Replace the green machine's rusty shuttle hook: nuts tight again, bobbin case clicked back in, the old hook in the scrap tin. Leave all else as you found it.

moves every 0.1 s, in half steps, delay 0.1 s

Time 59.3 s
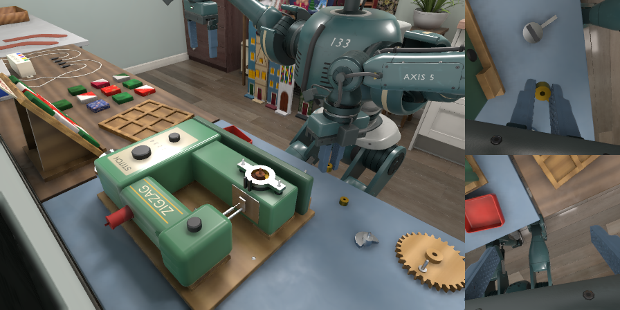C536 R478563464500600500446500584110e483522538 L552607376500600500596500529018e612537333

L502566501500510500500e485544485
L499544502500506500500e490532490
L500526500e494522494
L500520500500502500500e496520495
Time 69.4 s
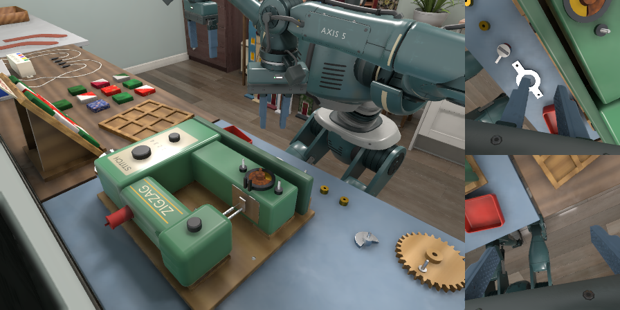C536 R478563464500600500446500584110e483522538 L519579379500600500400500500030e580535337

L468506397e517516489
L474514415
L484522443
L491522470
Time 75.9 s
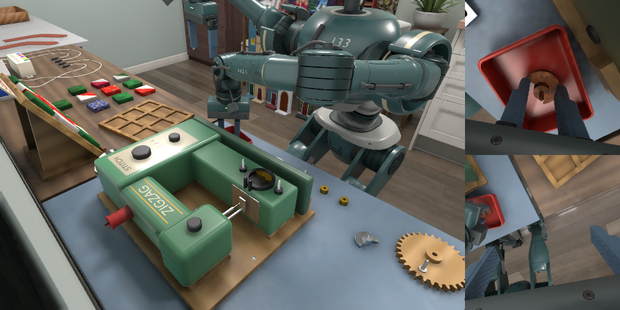C536 R478563464500600500446500584110e483522538 L496616427500600500400500508030e537545367

L501490498
L501470498e506478501
L500448500
L500430500
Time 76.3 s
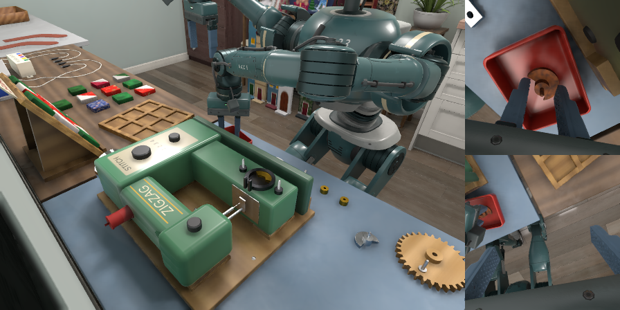C536 R478563464500600500446500584110e483522538 L496610427500600500400500508030e538542367

L503414495
L507400488500498500500e522452494
L518396476e532448483
L529402461501498498500e543452471
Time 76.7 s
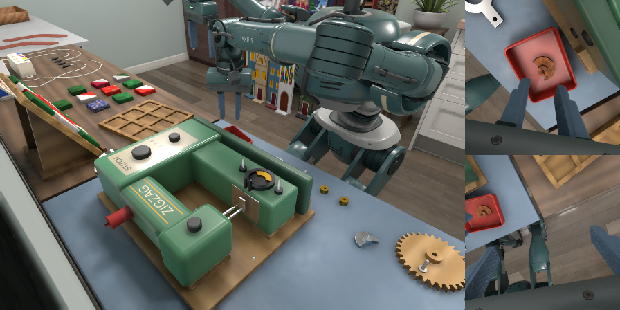C536 R478563464500600500446500584110e483522538 L498590425499600500400499507030e543532365

L544424442501498498500
L555454425
L564480414498498499500
L568494410e584506428
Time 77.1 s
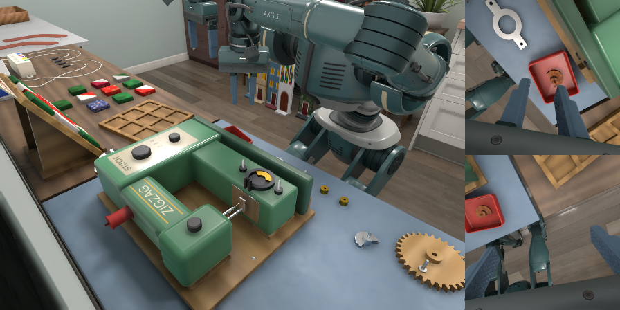C536 R478563464500600500446500584110e483522538 L509579410500600500400500506030e556529352

L569498408498498499500e591510431
L568500410e595518436
L568502410500498500500e600524443
L569502408e605528451
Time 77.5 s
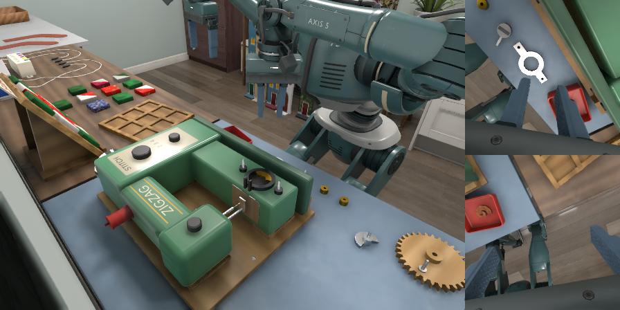C536 R478563464500600500446500584110e483522538 L524579392499600500400499504030e577532339

L569500408499498497500e606530458
L567500409499498497500e604534469
L567500409498498499500e607538477
L569500408498498499500e606540486
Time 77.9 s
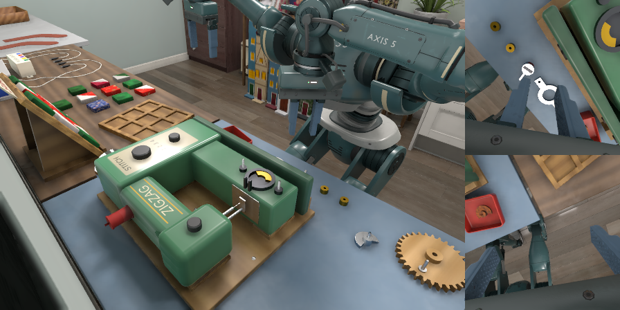C536 R478563464500600500446500584110e483522538 L538579373500600500400500503030e600540332

L568498410
L568500410498498499500
L567508409
L565520412500498500500
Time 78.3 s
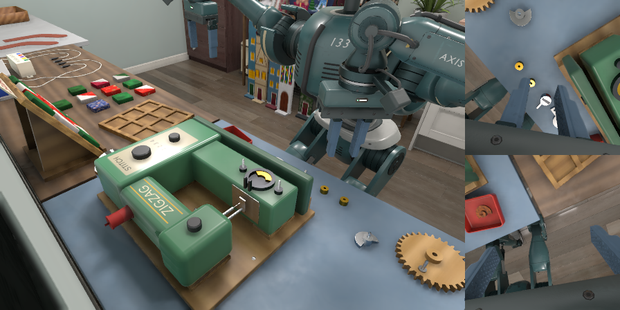C536 R478563464500600500446500584110e483522538 L553580354499600500400499502030e621549332

L556544424
L545572440498496499500
L532592458
L518600476
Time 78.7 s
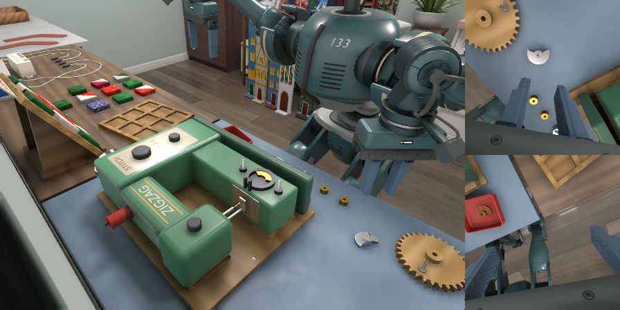C536 R478563464500600500446500584110e483522538 L563593341500600500400500500030e635558337

L509588489
L503568495500498500500
L501540498
L500518500
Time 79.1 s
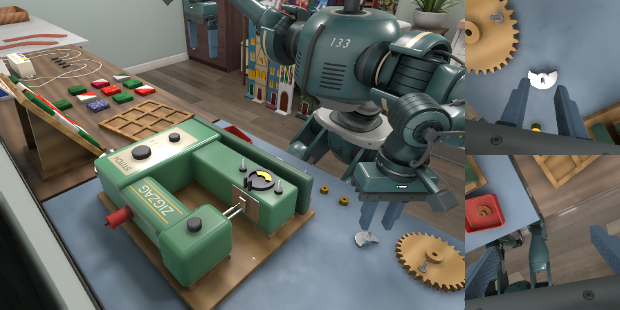C536 R478563464500600500446500584110e483522538 L564607340500600500400500499030e639560338

hold
hold
hold
L498512503
L499526506500498500500
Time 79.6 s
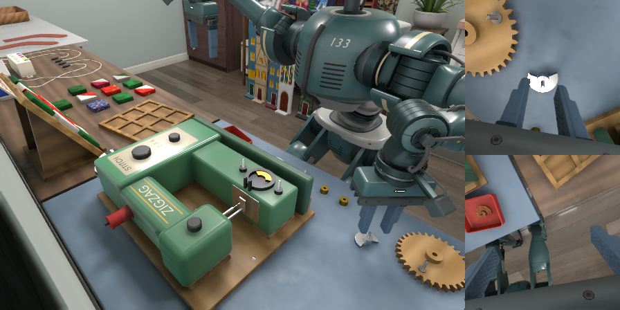C536 R478563464500600500446500584110e483522538 L564609340500600500400500499030e639561338

L499532506
L499530502
L499524502
L500516500
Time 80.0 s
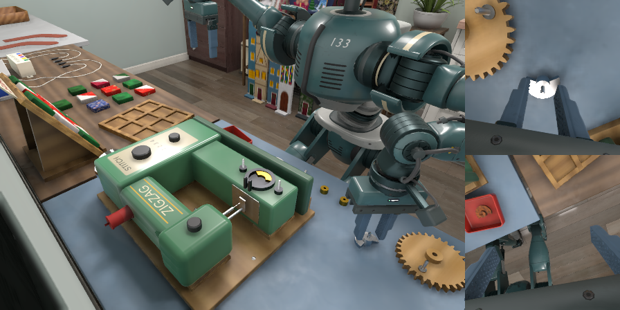C536 R478563464500600500446500584110e483522538 L564615341500600500400500498030e639561338

L500508500
L500504500
hold
hold
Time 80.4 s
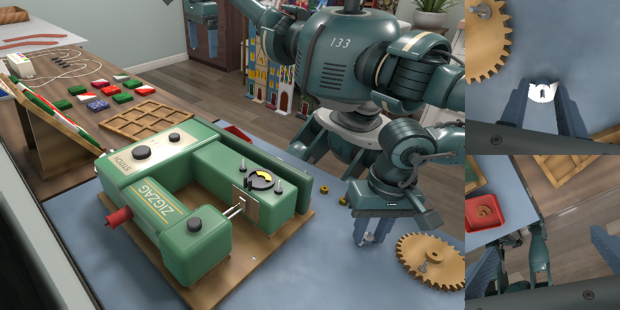C536 R478563464500600500446500584110e483522538 L564616341500600500400500498030e639561338

L500500500500500500470
hold
hold
hold
hold
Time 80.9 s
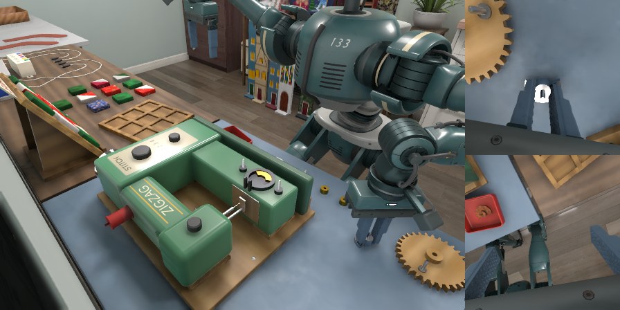C536 R478563464500600500446500584110e483522538 L564616341500600500400500498017e639561338

hold
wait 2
L500480500500492500500
L500454500500482500500
L497424501500460500500
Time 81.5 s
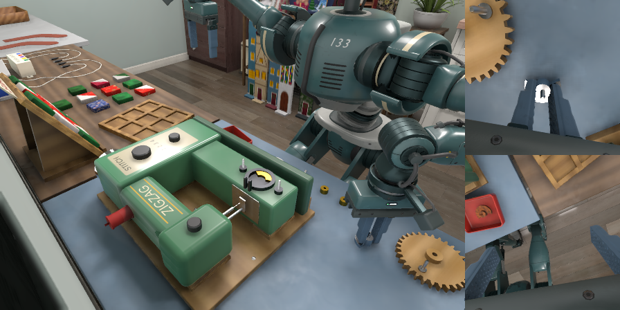C536 R478563464500600500446500584110e483522538 L564614341500600500400500494016e639561338

L492404502500438500500
L483392506500422500500
L472392510500414500500e451466482
L452402517500406500500e430450477
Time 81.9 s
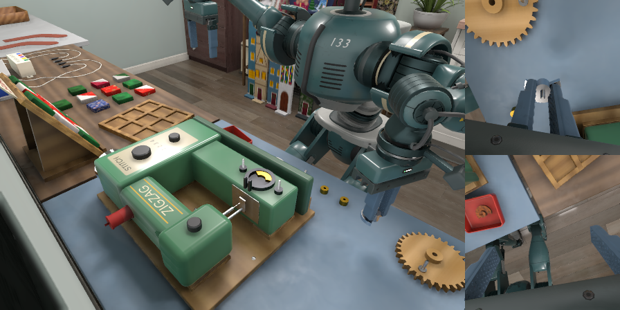C536 R478563464500600500446500584110e483522538 L562594342500600500413500451016e632557335

L430418523500402500500
L411450533500408500500
L397478537502416501500
L392496538502424501500
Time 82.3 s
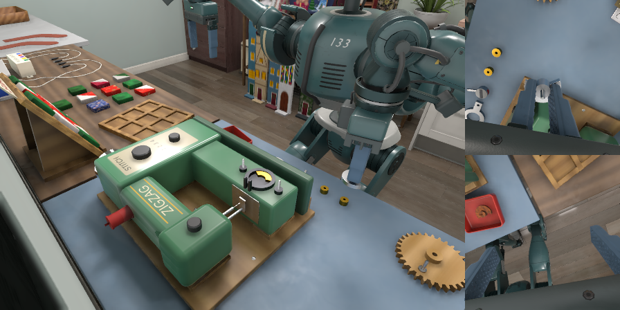C536 R478563464500600500446500584110e483522538 L549579346500600499456500410016e618548332

L389502539501426503500e394460505
L389504539499424502500
L395510538499424502500
L416526529499428502500
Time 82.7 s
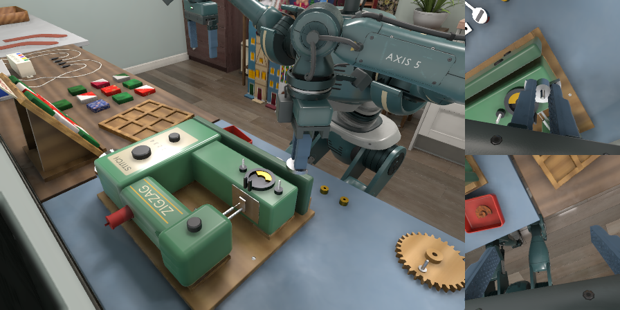C536 R478563464500600500446500584110e483522538 L523579355501600500515500401016e590539333

L445540517501438503500
L473540508501460503500
L490530501502482501500
L498516499500494500500
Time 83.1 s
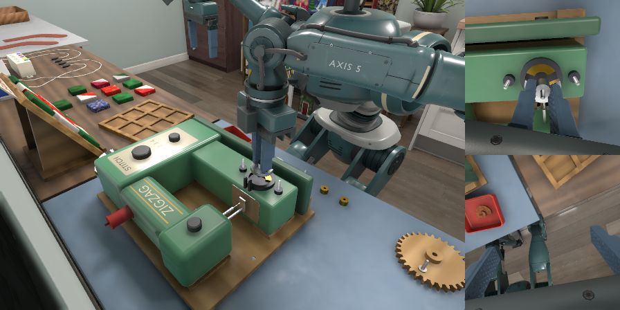C536 R478563464500600500446500584110e483522538 L513585358500600500549500413016e583539334

Le504494500
hold
hold
L498500499505502496500
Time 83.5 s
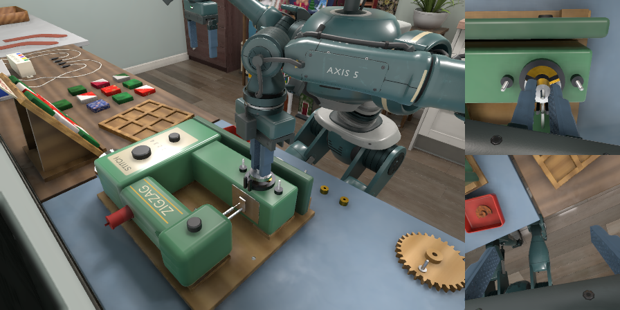C536 R478563464500600500446500584110e483522538 L513587358500600500552500414016e583539334

L498502499510502490500
L498506499514502487500
L500506500512500486500
L500506500508500490500
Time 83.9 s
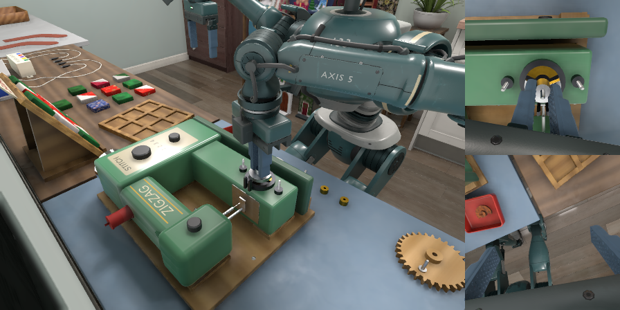C536 R478563464500600500446500584110e483522538 L513588358507599508551503414016e580540335

L498506499501500498500
L498506499494500506500
L498504499490500510500
L500504500488500514500
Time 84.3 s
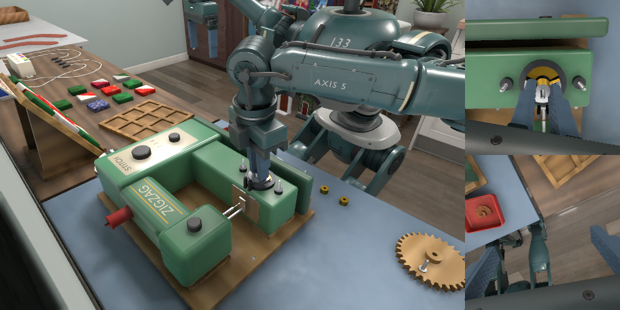C536 R478563464500600500446500584110e483522538 L512589358507599507551502414016e581541335

L500506500488500514500
hold
hold
hold
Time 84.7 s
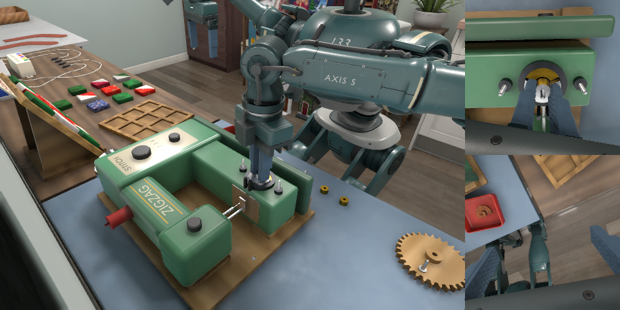C536 R478563464500600500446500584110e483522538 L513590358500600500551500414016e583541334

L500504500499500502500
L500510500
hold
hold
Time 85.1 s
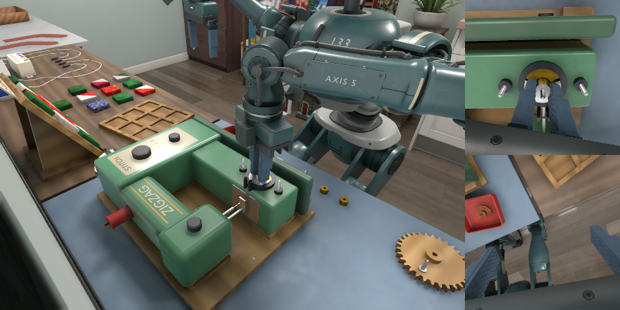C536 R478563464500600500446500584110e483522538 L513591358500600500551500414016e583541334

hold
L500502500500500500514
hold
hold
hold
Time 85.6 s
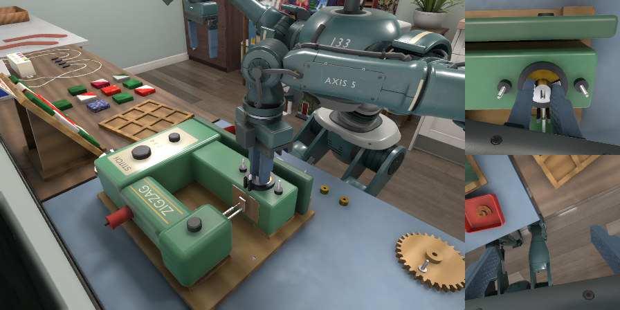C536 R478563464500600500446500584110e483522538 L512592358500600500551500414029e583541334

hold
hold
L500488500
L500468500
L502450513500518500500
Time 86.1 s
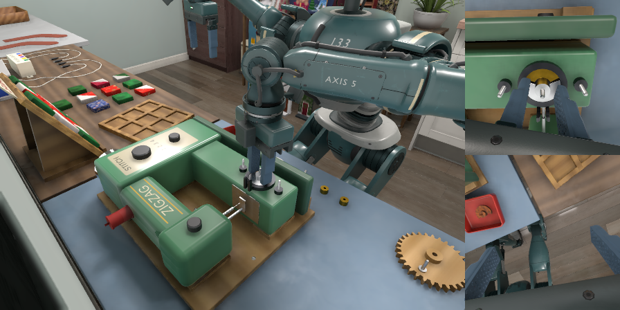C536 R478563464500600500446500584110e483522538 L513590358500600500551500414030e583541334

L509440533500550500500e494472510
L519450561500574500540
L527472588500584500500
L532490607499586497500
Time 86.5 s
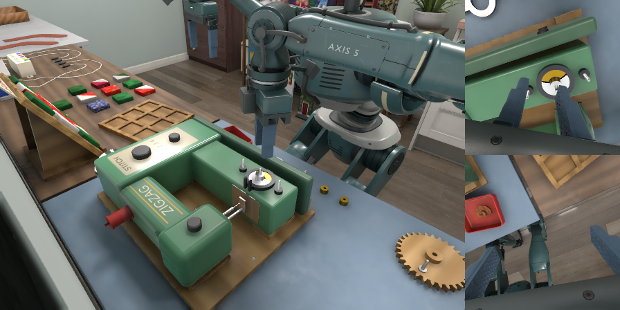C536 R478563464500600500446500584110e483522538 L516579369499600500507500400043e582536336

L534498612499584497500e469488515
L534512608500588500500e464494515
L531534602502596501500e458508513
L527562584501604498500e454528509
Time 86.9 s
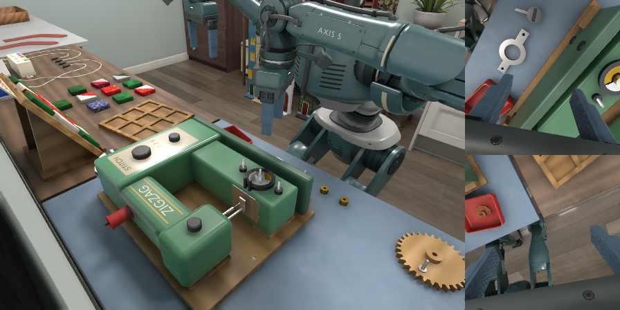C536 R478563464500600500446500584110e483522538 L522582392499600499445499417070e574535339

L519588561501606498500e456546505
L513602539503600499500e466558499
L508606523503590499500
L504592514500574500500
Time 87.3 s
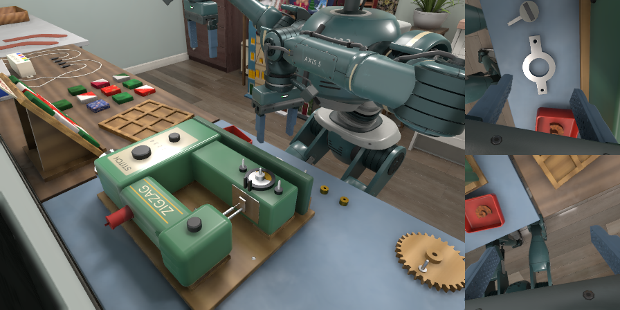C536 R478563464500600500446500584110e483522538 L525602401500600500403500474070e566546339

L502568505500552500500
L499540502500532500500
L500518500
L500504500
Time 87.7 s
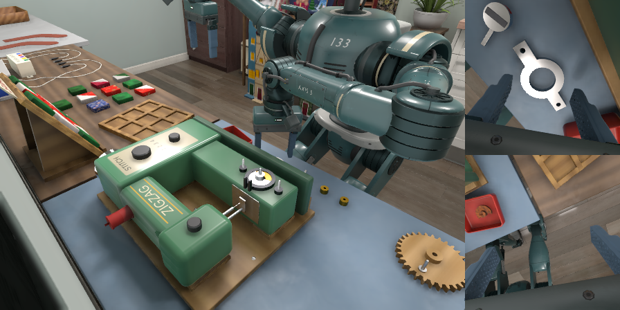C536 R478563464500600500446500584110e483522538 L525612402500600500400500500070e565552339

hold
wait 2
L501514498
L501530498
L501532498
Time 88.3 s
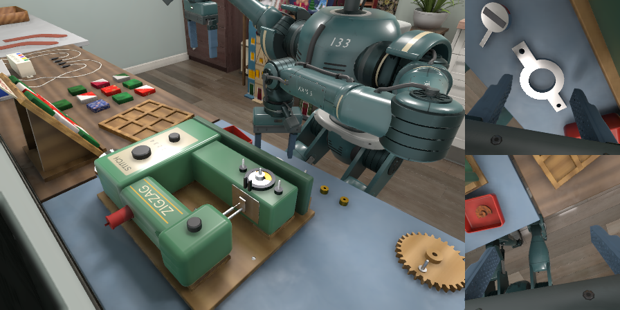C536 R478563464500600500446500584110e483522538 L525613402500600500400500500070e565553339

L500522500
L500512500
L500506500
hold
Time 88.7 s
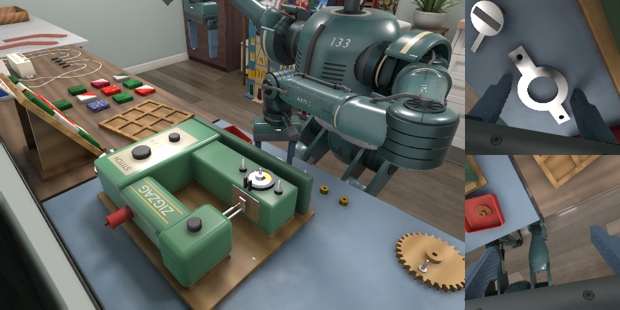C536 R478563464500600500446500584110e483522538 L525618402500600500400500500070e564556339

L500502500
L500500500502500501460
L500500500500500500460
L500500500500500500460
